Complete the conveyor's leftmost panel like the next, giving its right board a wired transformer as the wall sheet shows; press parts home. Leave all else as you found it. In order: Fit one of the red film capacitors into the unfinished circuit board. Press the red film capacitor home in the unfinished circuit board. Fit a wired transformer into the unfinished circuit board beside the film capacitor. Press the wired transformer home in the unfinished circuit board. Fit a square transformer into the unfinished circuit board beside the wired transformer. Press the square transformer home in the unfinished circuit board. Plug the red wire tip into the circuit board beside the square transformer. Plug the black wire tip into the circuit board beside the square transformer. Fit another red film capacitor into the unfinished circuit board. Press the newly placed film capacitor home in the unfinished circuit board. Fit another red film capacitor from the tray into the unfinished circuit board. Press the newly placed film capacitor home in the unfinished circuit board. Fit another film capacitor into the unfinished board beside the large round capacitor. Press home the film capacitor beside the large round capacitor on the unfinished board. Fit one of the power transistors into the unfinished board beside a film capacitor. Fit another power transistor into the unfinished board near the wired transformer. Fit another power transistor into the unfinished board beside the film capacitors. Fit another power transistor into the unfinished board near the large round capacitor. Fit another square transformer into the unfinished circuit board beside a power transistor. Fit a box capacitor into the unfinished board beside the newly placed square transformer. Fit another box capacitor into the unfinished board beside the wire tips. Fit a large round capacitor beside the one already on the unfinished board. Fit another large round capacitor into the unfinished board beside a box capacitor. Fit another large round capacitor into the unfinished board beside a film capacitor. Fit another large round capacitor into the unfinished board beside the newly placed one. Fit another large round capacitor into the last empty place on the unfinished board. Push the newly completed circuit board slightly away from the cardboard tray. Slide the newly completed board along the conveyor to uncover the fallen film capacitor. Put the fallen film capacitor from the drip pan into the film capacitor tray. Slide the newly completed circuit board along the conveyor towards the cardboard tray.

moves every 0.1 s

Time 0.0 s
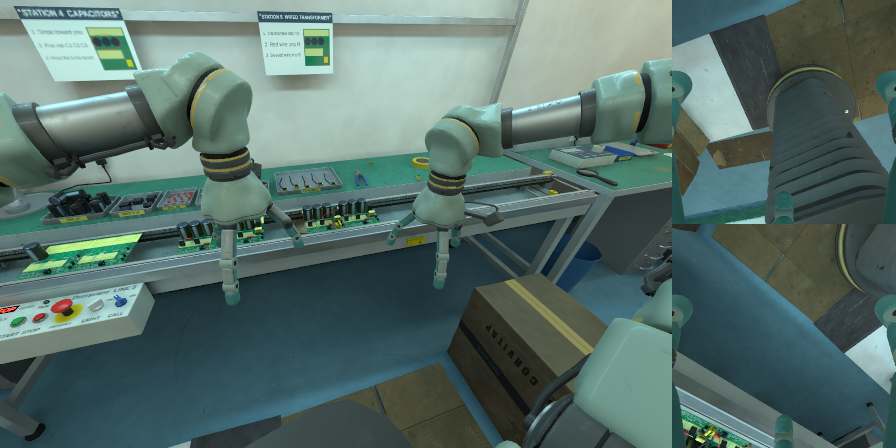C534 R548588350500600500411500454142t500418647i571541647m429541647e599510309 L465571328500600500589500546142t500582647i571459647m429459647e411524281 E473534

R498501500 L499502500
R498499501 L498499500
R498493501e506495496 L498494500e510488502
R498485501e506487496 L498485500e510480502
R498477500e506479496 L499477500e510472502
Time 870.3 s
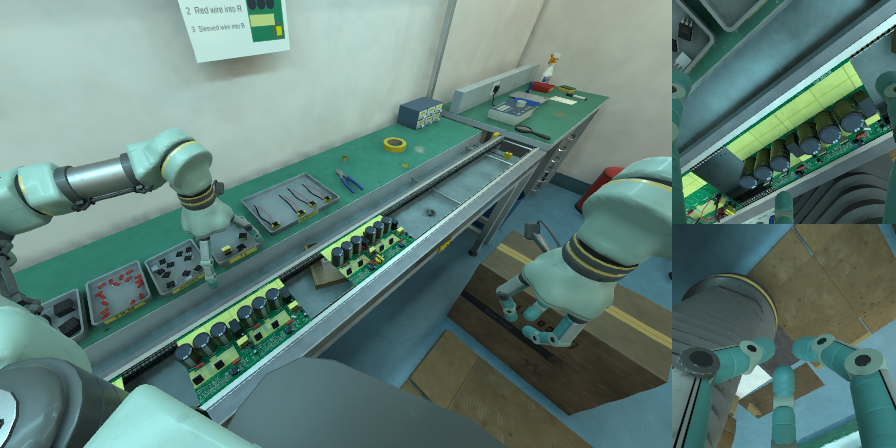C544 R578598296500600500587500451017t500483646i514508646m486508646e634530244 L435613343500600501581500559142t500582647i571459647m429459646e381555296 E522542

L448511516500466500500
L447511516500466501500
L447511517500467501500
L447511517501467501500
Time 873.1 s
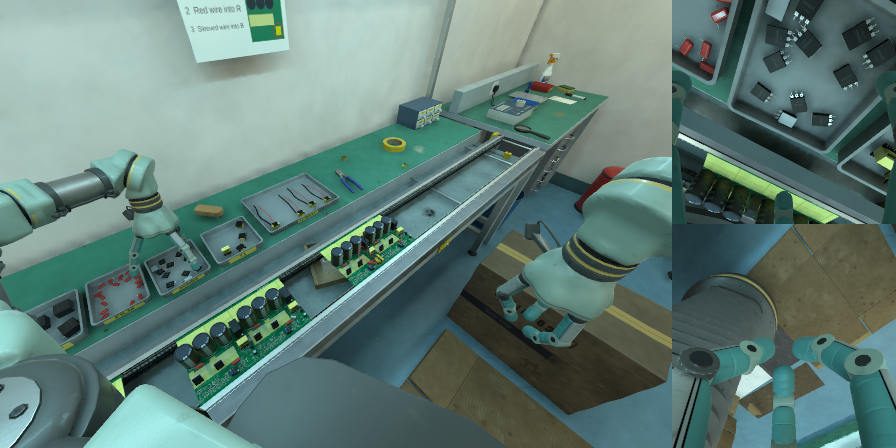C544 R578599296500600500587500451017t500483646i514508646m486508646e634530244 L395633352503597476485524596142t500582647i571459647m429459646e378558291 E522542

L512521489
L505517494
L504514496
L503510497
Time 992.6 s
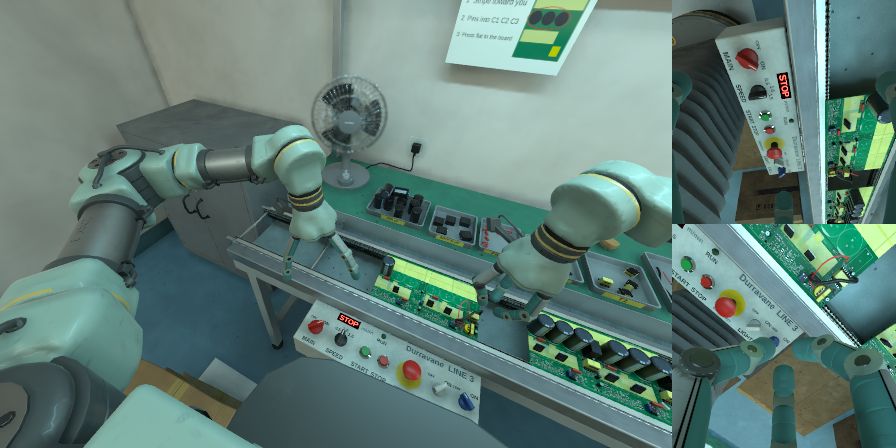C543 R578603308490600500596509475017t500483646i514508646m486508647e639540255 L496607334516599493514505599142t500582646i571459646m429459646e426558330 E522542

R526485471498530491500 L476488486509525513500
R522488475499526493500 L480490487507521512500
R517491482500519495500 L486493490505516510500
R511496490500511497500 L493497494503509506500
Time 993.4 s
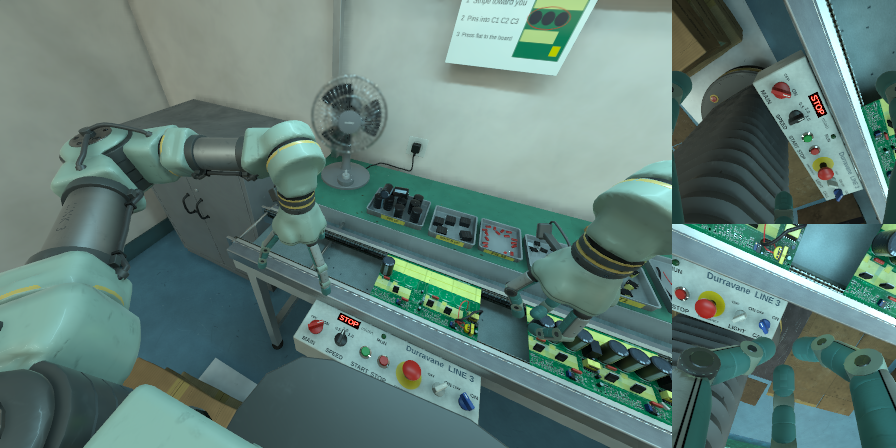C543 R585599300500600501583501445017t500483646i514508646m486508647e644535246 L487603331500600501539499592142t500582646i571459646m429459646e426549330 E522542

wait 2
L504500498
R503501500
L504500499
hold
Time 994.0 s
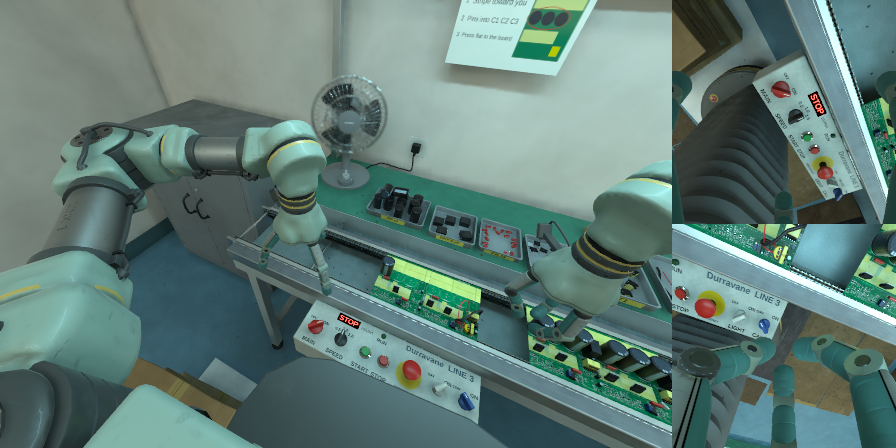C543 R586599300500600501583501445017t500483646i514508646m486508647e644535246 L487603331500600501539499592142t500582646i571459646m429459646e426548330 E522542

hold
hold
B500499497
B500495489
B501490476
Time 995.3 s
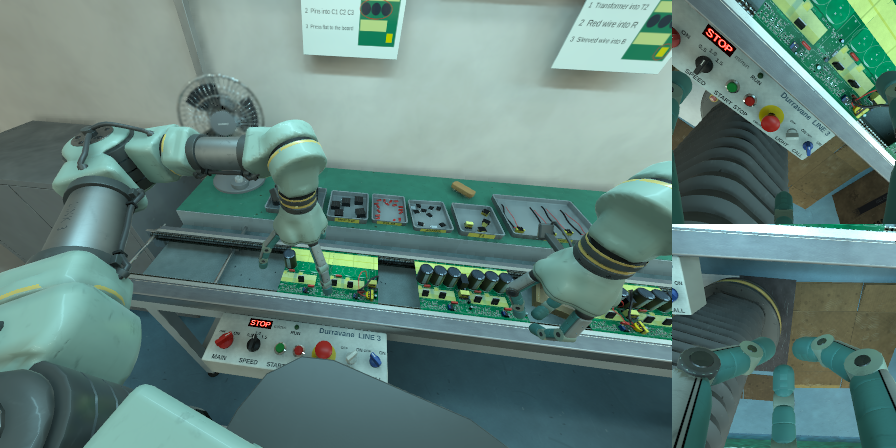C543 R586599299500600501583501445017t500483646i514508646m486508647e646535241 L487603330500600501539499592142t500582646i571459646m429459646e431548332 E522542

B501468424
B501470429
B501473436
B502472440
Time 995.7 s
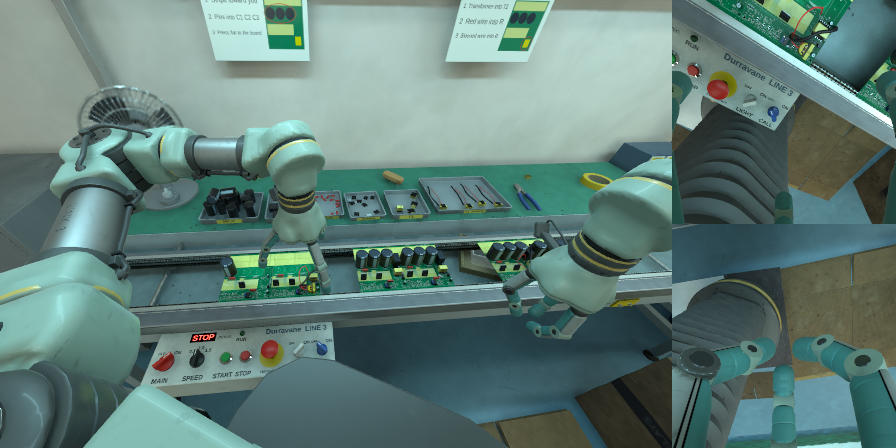C542 R584599303499600502583502445017t500483646i514508646m486508647e640537255 L486602334500600502540498592142t500582646i571459646m429459646e422550337 E522542

B502478453
L499510517498500500500 B502487468
B502494482
B501500491
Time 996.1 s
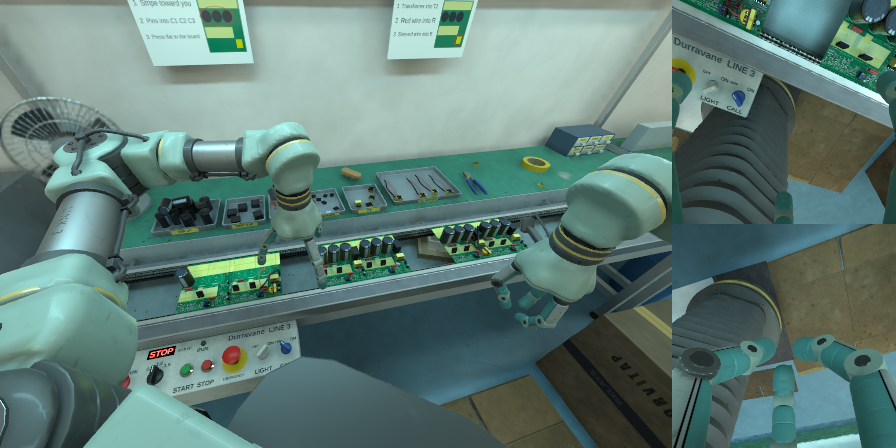C542 R582601307499600500583501445017t500483646i514508646m486508647e635537258 L483605338500600500539500592142t500582646i571459646m429459646e418552336 E522542

B505503489
B514504477
B524505460
B533505446
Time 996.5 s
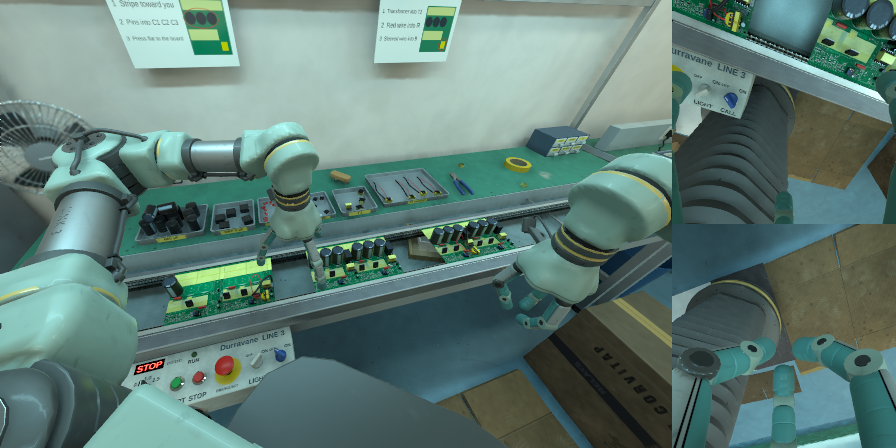C541 R584599307501600502584500445017t500483646i514508646m486508647e640537261 L485604338501600501539498592142t500582646i571459646m429459646e423552339 E522542

B541505436
B547506431
L501500500 B548506427
B546505427
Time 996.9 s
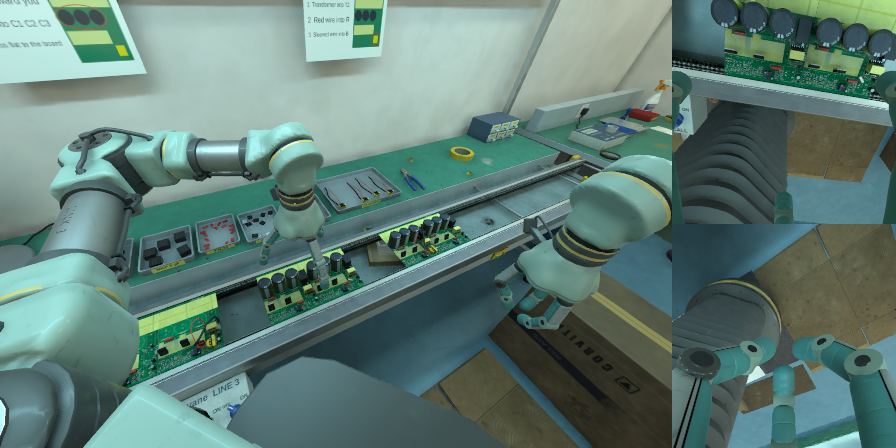C542 R583600306500600500583500445017t500483646i514508646m486508647e637537257 L485605337500600500540500592142t500582646i571459646m429459646e420551335 E522542

B542504431
B537504439
B529502451
B521499464
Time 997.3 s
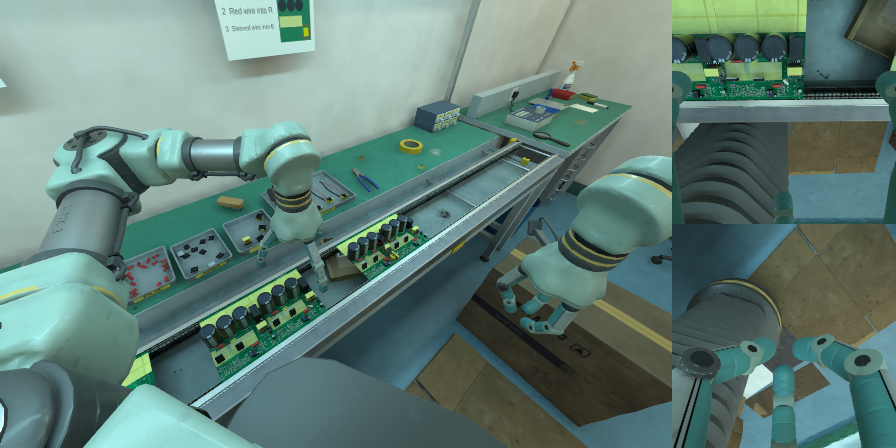C544 R582601300499600499583500445017t500483646i514508646m486508647e637535245 L484605331500600499540501592142t500582646i571459646m429459646e418549325 E522542

B513498480
hold
hold
hold
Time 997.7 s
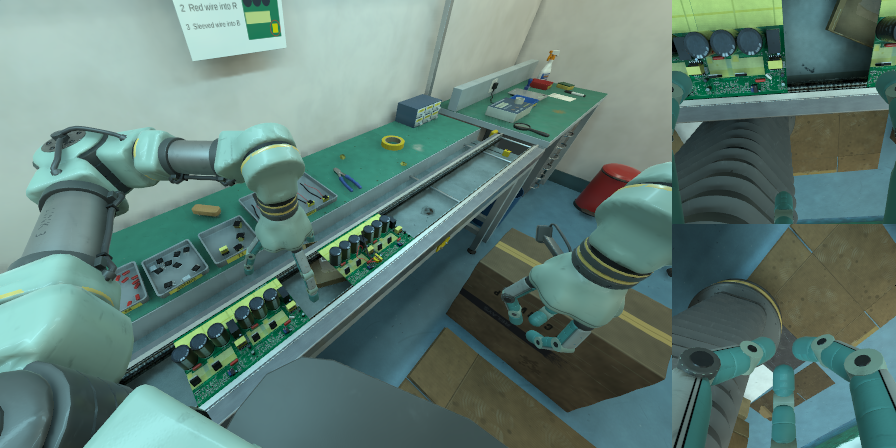C544 R578598294500600502583501445017t500483646i514508646m486508647e635533242 L479602325500600502539498592142t500582646i571459646m429459646e411549323 E522542

hold
hold
hold
hold
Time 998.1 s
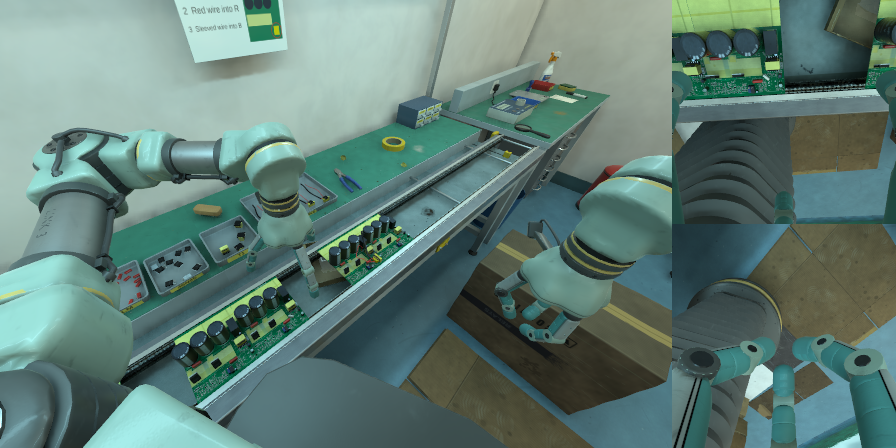C544 R578599297500600500583500445017t500483646i514508646m486508647e633533244 L479604327500600500539500592142t500582646i571459646m429459646e410549322 E522542

hold
hold
hold
hold
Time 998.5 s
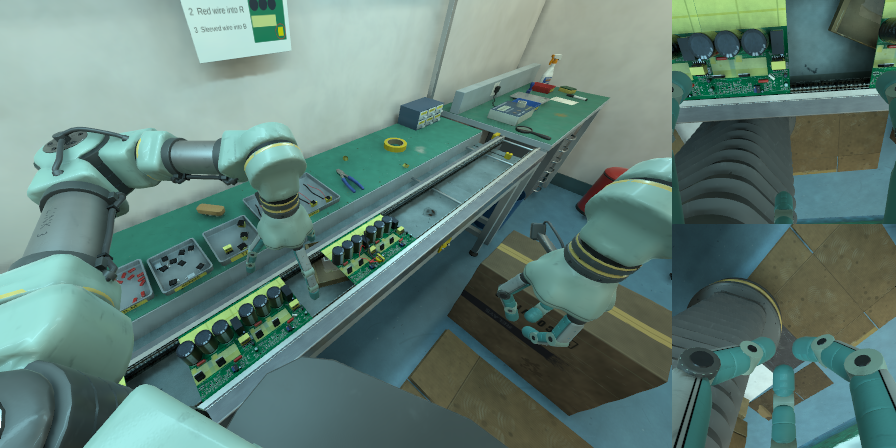C543 R578598296500600501583501445017t500483646i514508646m486508647e635533245 L479603327500600501540499592142t500582646i571459646m429459646e412549324 E522542

R500502500 L481506507500497500500 B500500500
R499501498 L460509513500493500500
L445511516500490500500
L445511515500490500500
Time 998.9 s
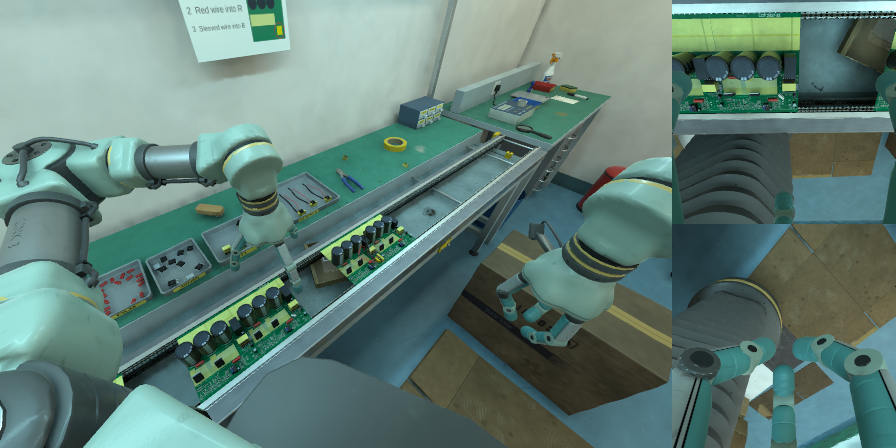C544 R578599296500600500583500445017t500483646i514508646m486508647e634533244 L468606331500600500533499594142t500582646i571459646m429459646e400551315 E522542

L448511516501491501500
L449511517501491501500
L448511518500490501500
L447512518500490500500
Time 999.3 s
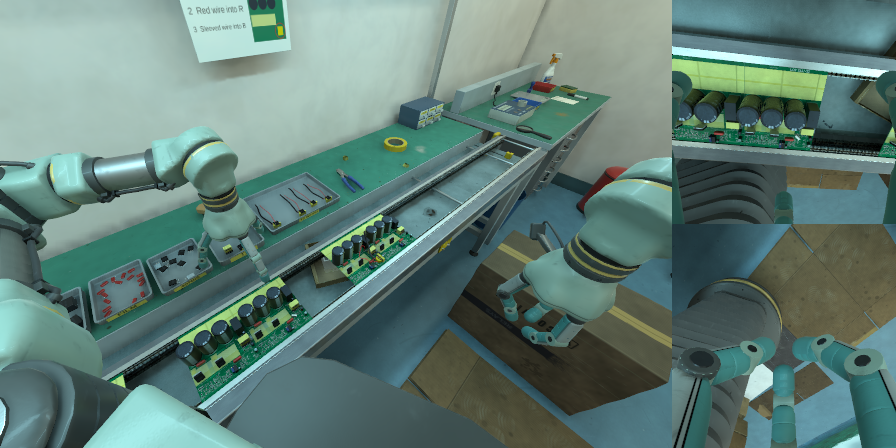C544 R578599296500600501583501445017t500483646i514508646m486508647e634533244 L450609338500600501523499597142t500582646i571459646m429459646e385553302 E522542

L447511517500490500500
L448511517501491501500
L448511517501491501500
L448511518500490501500
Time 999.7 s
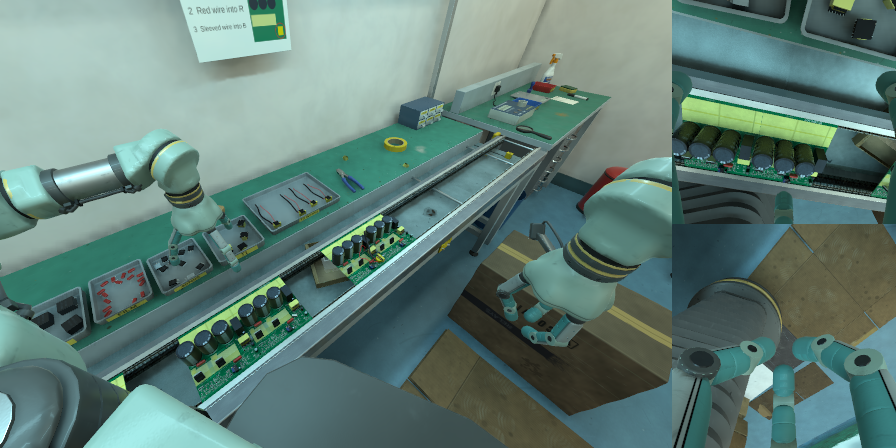C544 R578599296500600501583501445017t500483646i514508646m486508647e634533244 L428614346500600501509499600142t500582646i571459646m429459646e377555291 E522542

L447511518500490500500
L447511517500490501500
L447511517501491501500
L448510517501491501500
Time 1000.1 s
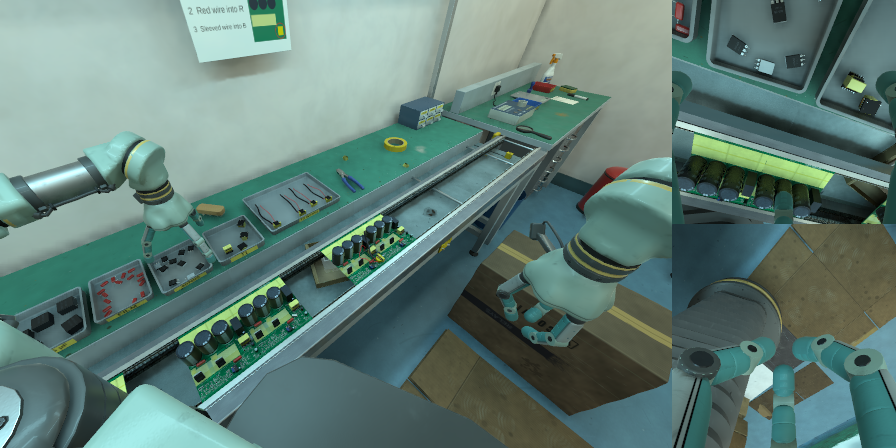C544 R578599296500600501583501445017t500483646i514508646m486508647e634533244 L407618353499600500496500600142t500582646i571459646m429459646e374555285 E522542

L448511517501491500500
L449510516500491500500
L457509513500492501500
L469506510500494501500
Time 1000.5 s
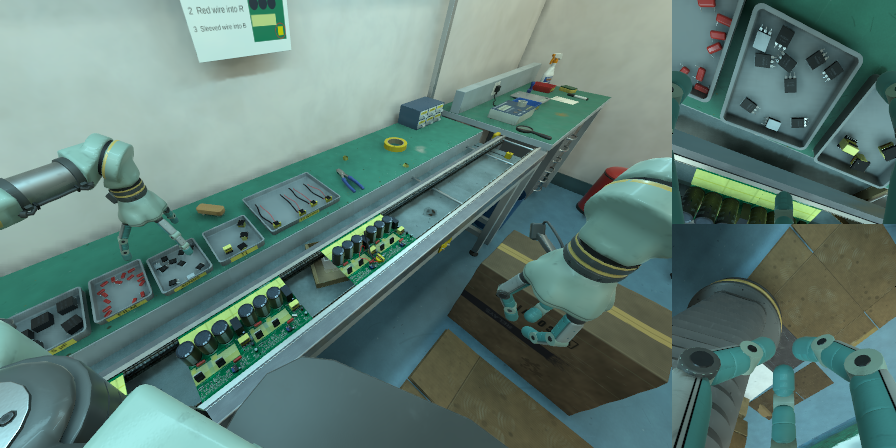C544 R578599296500600501583501445017t500483646i514508646m486508647e634533244 L388622359499600500485500599142t500582646i571459646m429459646e374556284 E522542

L484504504
L494501500
hold
hold
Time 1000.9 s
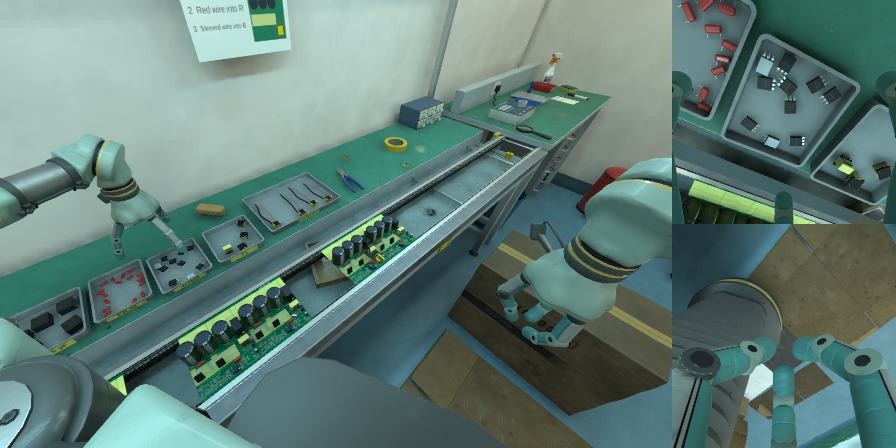C544 R578599296500600501583501445017t500483646i514508646m486508647e635533244 L384623361499600500482500598142t500582646i571459646m429459646e374556285 E522542

hold
L499507495504510503500
L497514492507521507500
L494518489509528510500
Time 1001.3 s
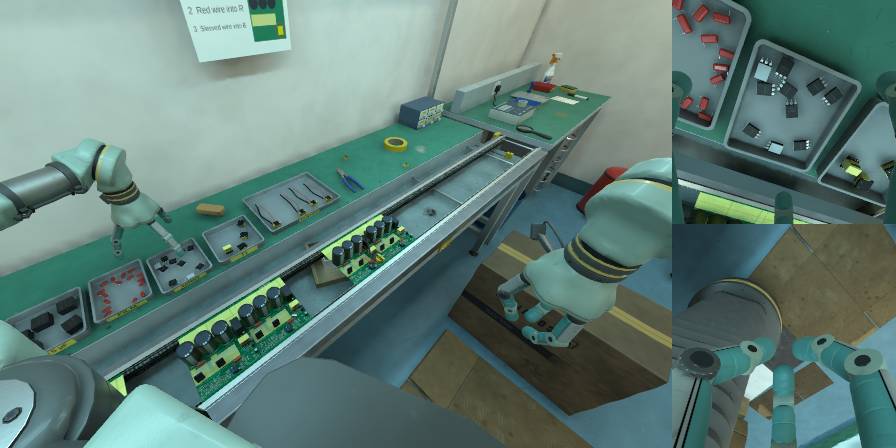C544 R578599296500600501583501445017t500483646i514508646m486508647e634533244 L383625360495600504494495600142t500582646i571459646m429459646e372556282 E522542

L494518488509530511500
L494519489508529512500
L494520489507526512500
L496520493505518508500
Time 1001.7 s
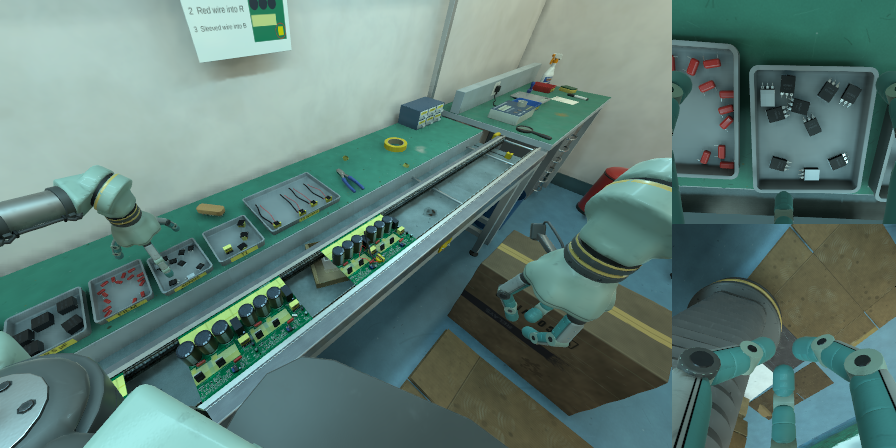C543 R578599296500600501583501445017t500483646i514508646m486508647e635533244 L380632358484597519531487594142t500582646i571459646m429459646e369555275 E522542

L498519495
L500517497
L501515497
L501511498
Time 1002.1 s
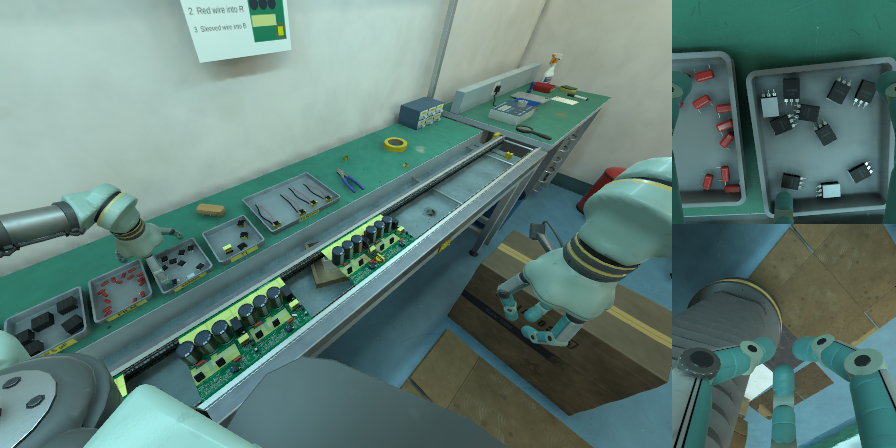C543 R578599296500600501583501445017t500483646i514508646m486508647e634533244 L379639357483596522539486591142t500582646i571459646m429459646e369555275 E522542

L501507498
L501504497
hold
L501501499
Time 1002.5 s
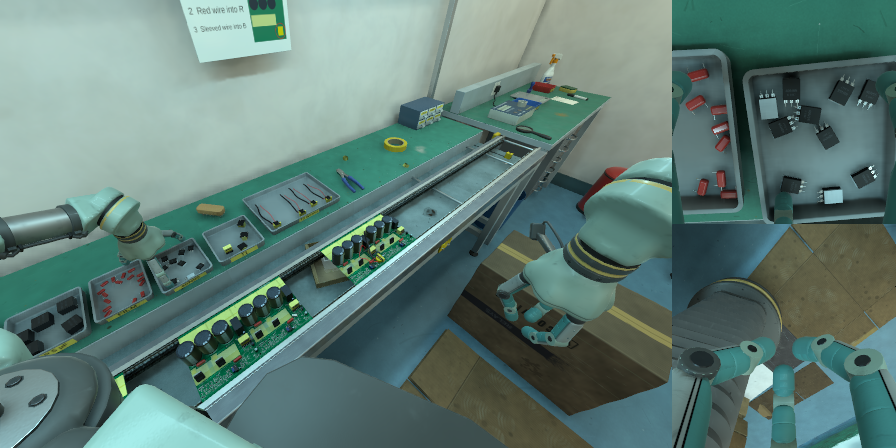C543 R578599296500600501583501445017t500483646i514508646m486508647e634533244 L379641357483596522539486591142t500582646i571459646m429458646e370556276 E522542

L501500501
L501500502
L500500502
L500500503
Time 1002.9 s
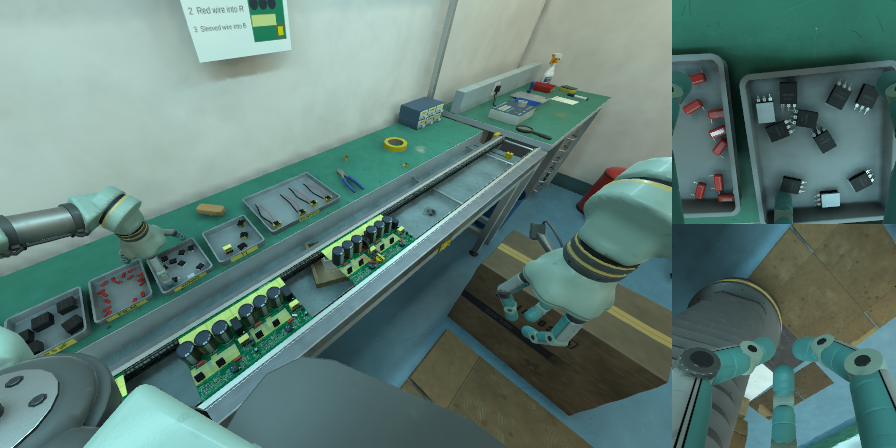C543 R578599296500600501583501445017t500483646i514508646m486508647e634533244 L379641359483596522539486591142t500582646i571459646m429458646e370556277 E522542

L500500505
L501500506
L501500507
L501500506
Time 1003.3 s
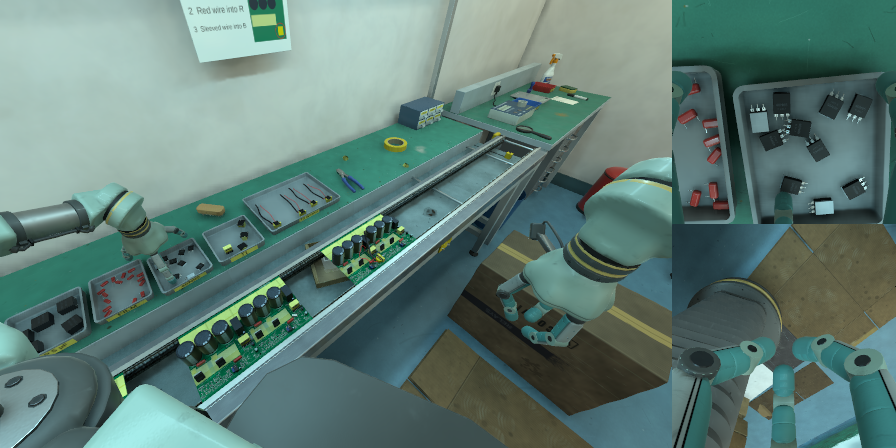C543 R578599296500600501583501445017t500483646i514508646m486508647e634533244 L379641362483596522539486591142t500582646i571459646m429458646e371557279 E522542

L500500506
hold
hold
hold
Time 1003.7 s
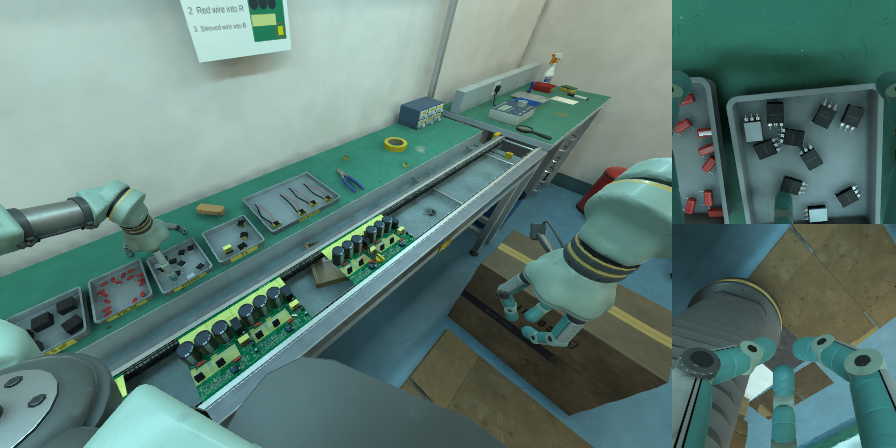C544 R578599296500600501583501445017t500483646i514508646m486508647e634533244 L379640364483596522539486591142t500582646i571459646m429458646e372557281 E522542

hold
hold
L500500497
L498500498
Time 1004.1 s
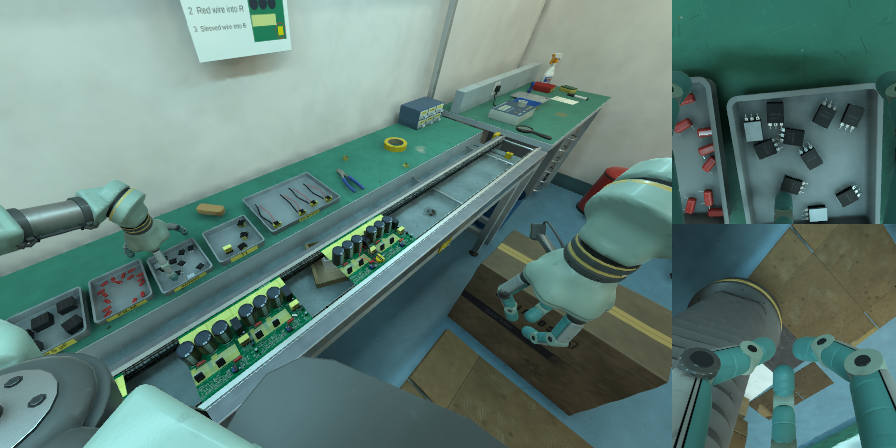C544 R578599296500600501583501445017t500483646i514508646m486508647e634533244 L379640364483596522539486591142t500582646i571459646m429459646e372557281 E522542

hold
hold
hold
L501498497
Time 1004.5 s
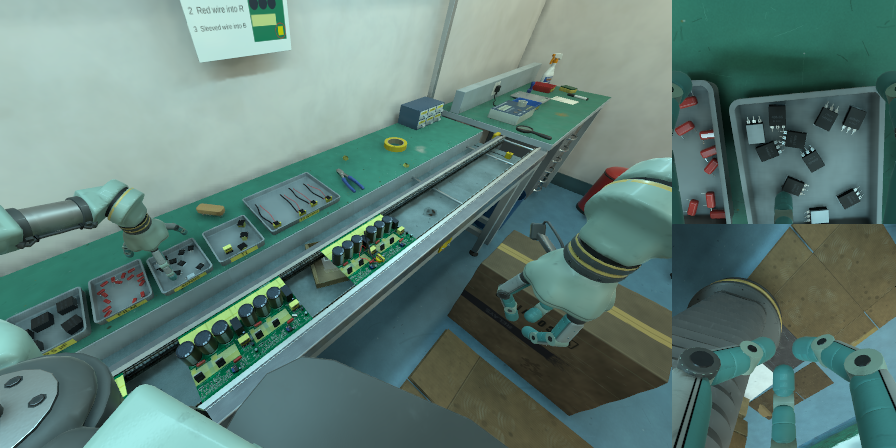C544 R578599296500600501583501445017t500483646i514508646m486508647e635533244 L378640364483596522539486591142t500582646i571459646m429459646e372557281 E522542

L501496497
L501495497
L501495497t500495500i496503500m504503500
L501494497t500487500i489506500m511507500
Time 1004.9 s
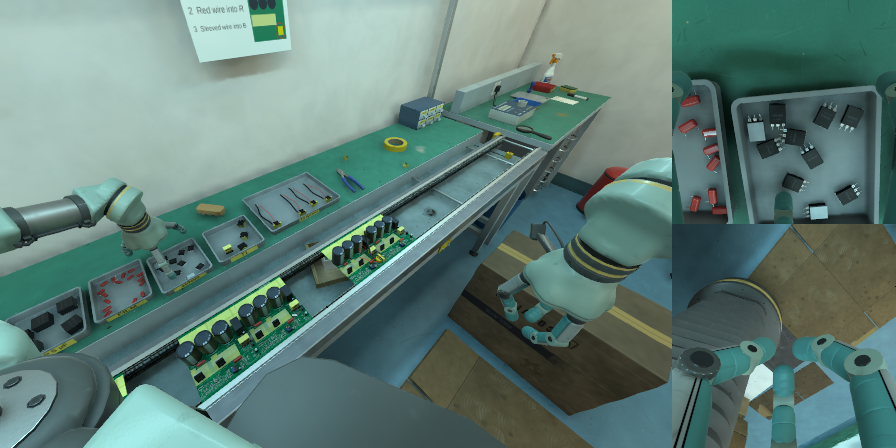C544 R578599296500600501583501445017t500483646i514508646m486508647e635533244 L378639364483596522539486591142t500581646i570459646m430459647e372557280 E522542

L501493497i489506500
L501488497t500490500i490506500m510506500
L502484497t500494500i490506500m510506500
L503485496498503500500t500495500i490506500m510506500
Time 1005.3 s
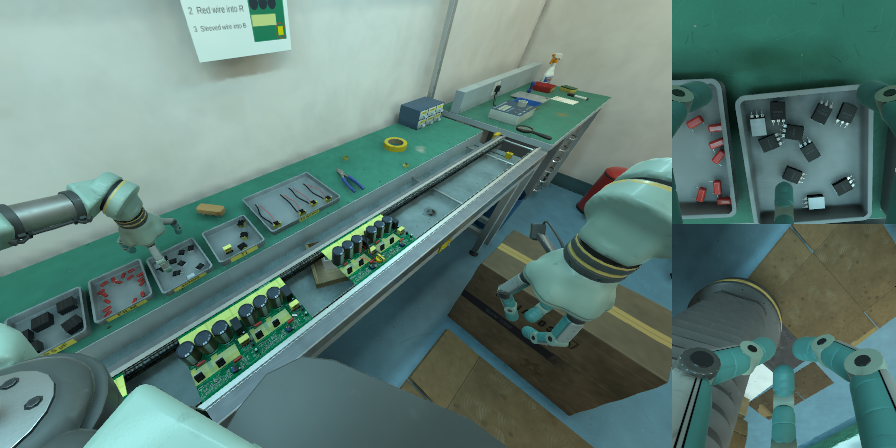C544 R578599296500600501583501445017t500483646i514508646m486508647e635533244 L378635364483596522539486591117t500567647i557467647m443467647e371556279 E522542

L504491494496507500500t500495500i490506500m510506500
L506498494495510500500t500494500i490506500m510506500
L507501493495511500500t500493500i490506500m510506500
L507503493495511500500t500492500i490506500m510506500
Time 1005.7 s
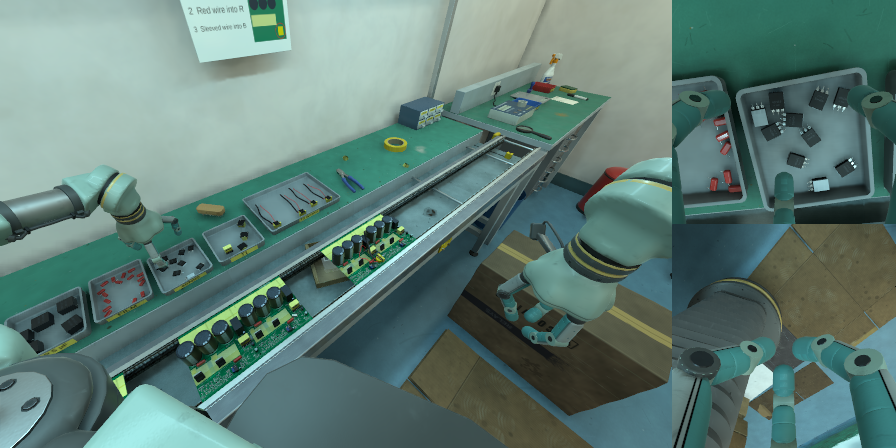C543 R578599296500600501583501445017t500483646i514508646m486508647e634533244 L380633362485597519548491587093t500560647i545474647m455474647e371556279 E522542

L506503492496511500500t500491500i490506495m510506495
L506503493496511500500t500491500i490506491m510506491
L507503492496511500500t500491500i489506487m511506487
L507503492495511499500t500490498i490506490m511506490
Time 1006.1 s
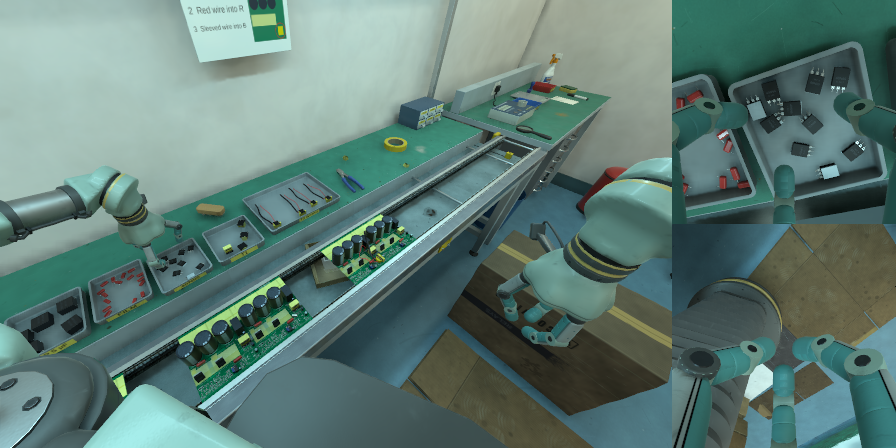C544 R578599296500600501583501445017t500483646i514508646m486508647e635533244 L382634360488598515560495580066t500549647i532482639m468482639e371556279 E522542

L507503492495512499500t500488493i490506494m510506494
L506503493496512499500t500488490i490506498m510505498
L507503493496511499500t500488488i495503499m505503499
L507503493496511499500t500489492i495503500m505503500
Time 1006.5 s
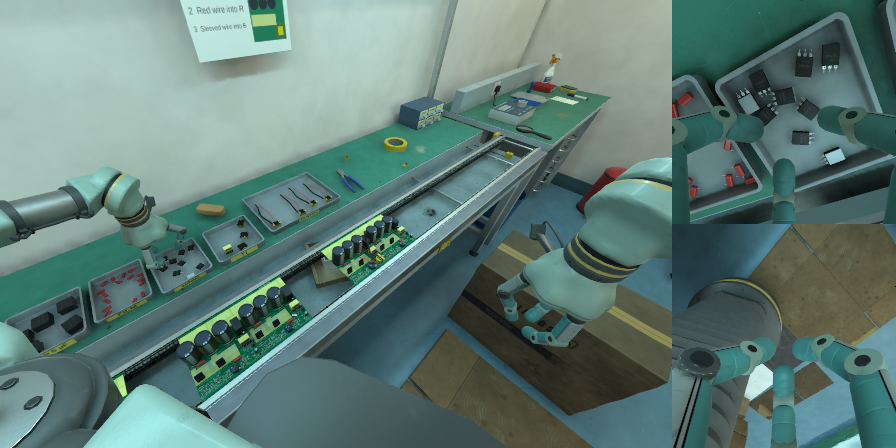C544 R578599296500600501583501445017t500483646i514508646m486508647e634533244 L384635358491599511572498570039t500534637i521488633m479488633e371556280 E522542

L507503492496511499500t500491496m503502500
L507503492496511499500t500493499
L507503492496511499500t500495500
L507503493497511499500t500496500
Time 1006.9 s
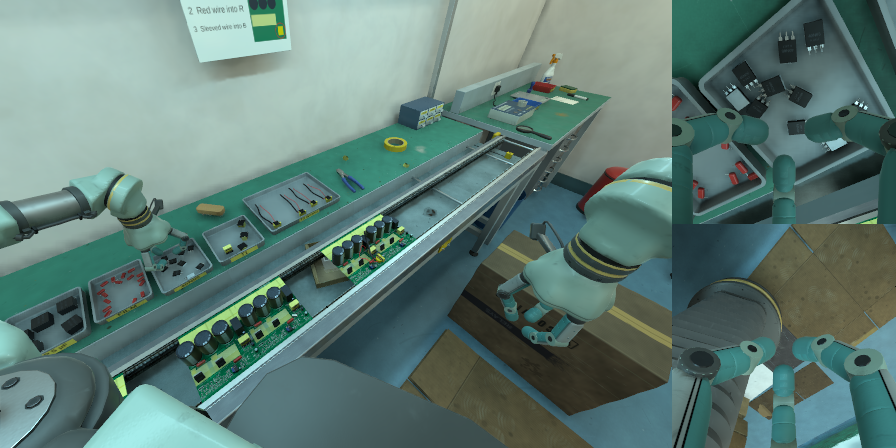C544 R578599296500600501583501445017t500483646i514508646m486508647e635533244 L387636357494600508580500560029t500525633i519489633m482489633e372556281 E522542

L506503493497511498500t500496500
L507503493497512498500
L506503492496512498500
L507503492496511499500
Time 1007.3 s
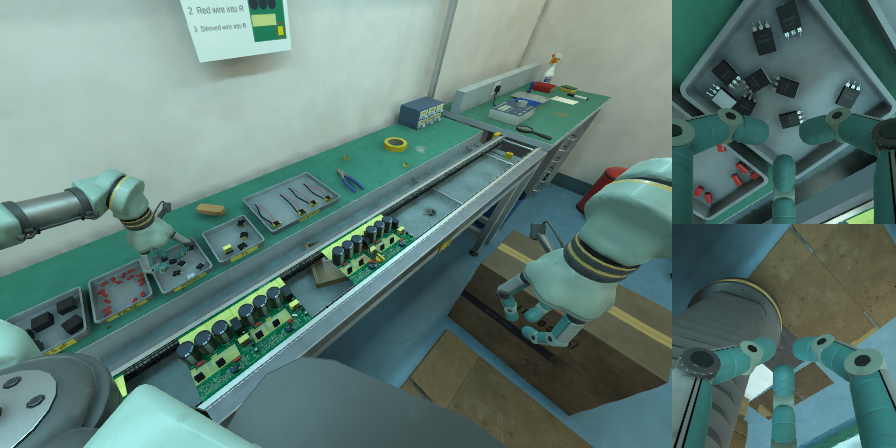C544 R578599296500600501583501445017t500483646i514508646m486508647e635533244 L389637355497600504589501546026t500521633i518490633m482490633e372557281 E522542

L506503493497511498500
L506502494498509498500
L504502494498507499500
hold
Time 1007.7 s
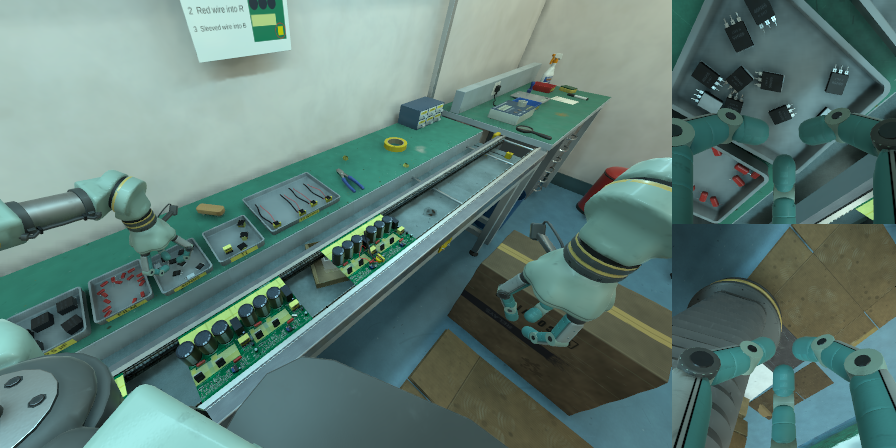C544 R578599296500600501583501445017t500483646i514508646m486508647e634533244 L391638353500600501594500535026t500521633i518490633m482490633e372557282 E522542

hold
L500500497500500500500
hold
hold
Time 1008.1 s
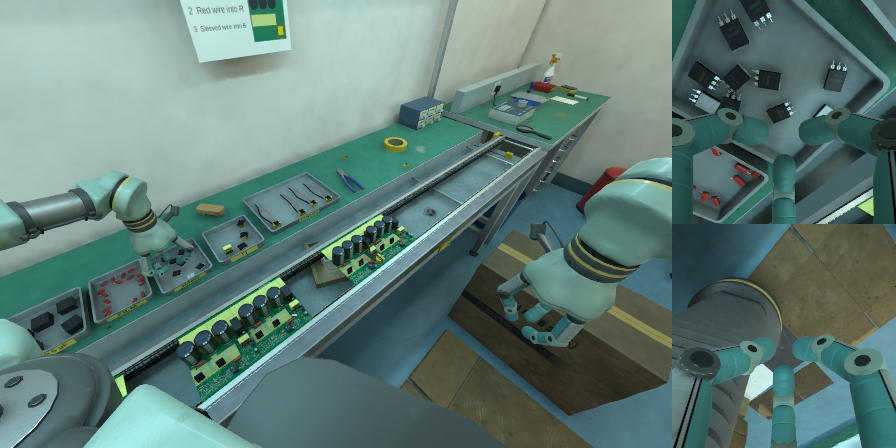C544 R578599296500600501583501445017t500483646i514508646m486508647e634533244 L391638353500600500594500534026t500521633i518490633m482490633e372557282 E522542

L502510498
L502519499500499500500
L502525499500498500500
L501522499
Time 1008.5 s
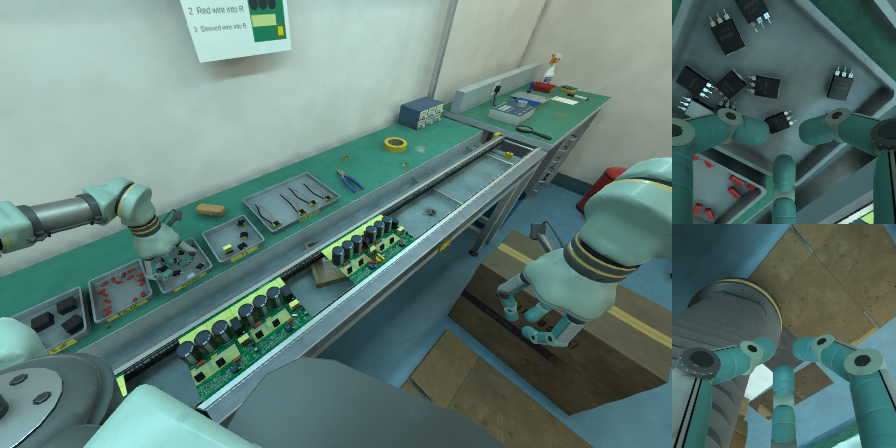C543 R578599296500600501583501445017t500483646i514508646m486508647e634533244 L391643353500600500594500535026t500521633i518490633m482490633e373558284 E522542

L502517498
L501512498
L501508497
L501506497
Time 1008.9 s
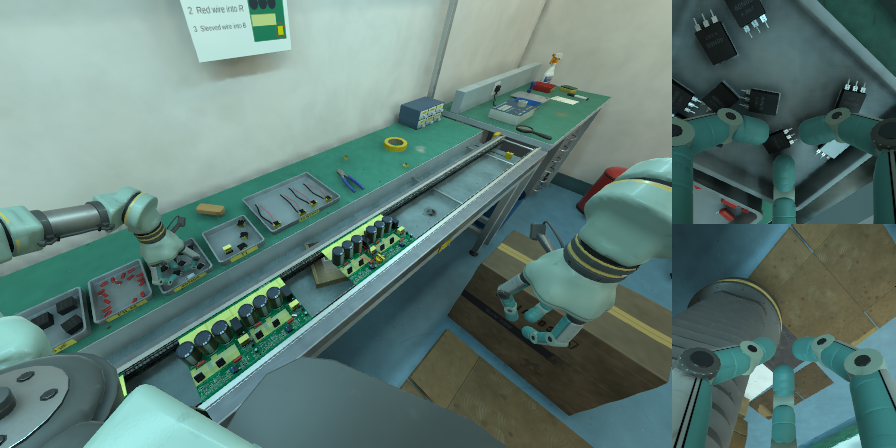C544 R578599296500600501583501445017t500483646i514508646m486508647e635533244 L392649353500600500594500535026t500521633i518490633m482490633e374559285 E522542

hold
hold
hold
hold
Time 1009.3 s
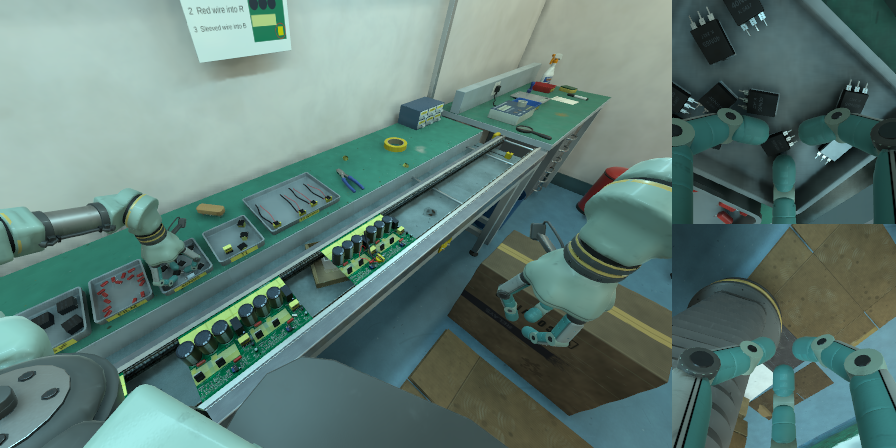C543 R578599296500600501583501445017t500483646i514508646m486508647e634533244 L392649353500600500594500535026t500521633i518490633m482490633e374559285 E522542

hold
Lt500501500
hold
Lt500495500i495503500m505503500
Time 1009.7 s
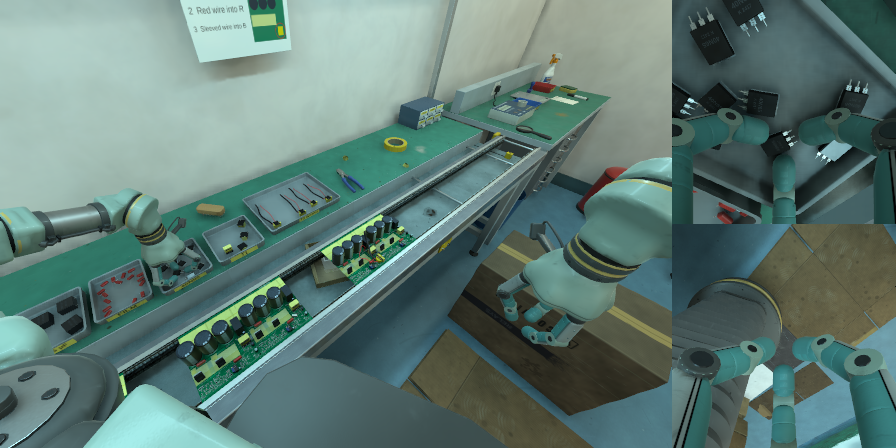C544 R578599296500600501583501445017t500483646i514508646m486508647e634533244 L392649353500600500594500535026t500521633i518490633m482490633e374559285 E522542

Lt500495500
Lt500495500
Lt500496500i495503500m505503500
Lt500496500i499500500m501500500
